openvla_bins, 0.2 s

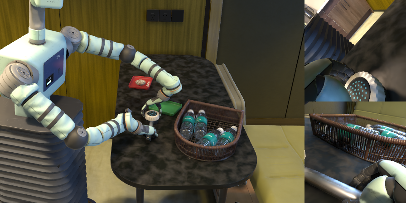R -16 162 1850, 2 44 90, 100 6 -5, 19, tips 12 24 104, 17 56 105, 4 56 105. L -2 67 1968, -3 88 48, 100 2 3, 65, tips 13 1 104, 18 -76 105, 3 -76 105. Base. Camera 1041, 3 -88 -48

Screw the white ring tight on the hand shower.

128 128 128 128 128 128 14 128 128 128 128 128 128 128 128 128 128 128 128 126 157 144 163 129 149 128 129 114 128 127 121 128 128 128 128
